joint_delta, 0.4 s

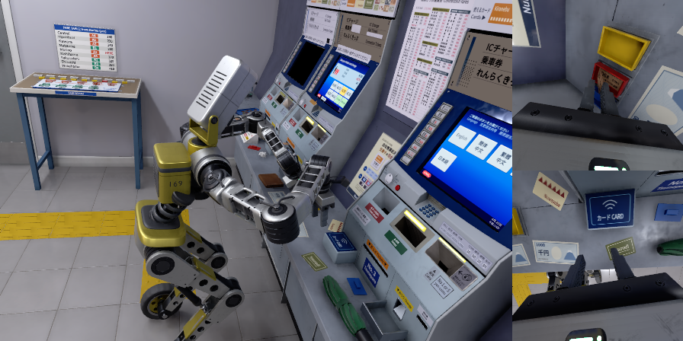R joints 132 77 -114 123 -81 91 -136, 374 -320 133, 20 0 -98, 0 -100 0, 47. L joints 99 8 -102 98 59 -84 0, 500 -23 55, 63 8 -78, -78 12 -62, 12. Torso joints 238. Base. Camera -252 -1137 778, 37 82 -44, 93 -36 11

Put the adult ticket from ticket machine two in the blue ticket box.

L546537543569544450503500 B500500500
